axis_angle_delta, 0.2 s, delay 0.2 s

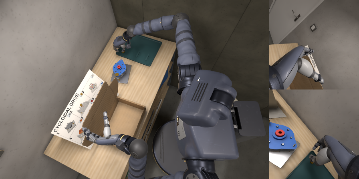R 482 -604 107, 4 0 -100, 100 -5 4, 10, tips 15 29 123, 15 65 124, 7 44 73, -10 40 65, -21 39 59. L 491 7 448, 54 -84 -5, -80 -53 27, 96, tips 15 12 123, 21 -106 124, 4 -106 125, -13 -107 122, -28 -104 102. Base. Camera 232 179 1198, 11 -39 -91, -99 -3 -11

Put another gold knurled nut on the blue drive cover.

right position: -0.3 -5.3 -4.8; rotation: -0.03 -0.04 -1.00 6.9; gripper: 1.7; thumb: -0.1 -0.6 0.1; index: -0.1 0.4 0.1; middle: 0.0 0.0 0.1; ring: 0.0 0.0 0.1; little: 0.0 0.0 0.1
left position: 0.0 0.0 0.0
base: 0.0 0.0 0.0
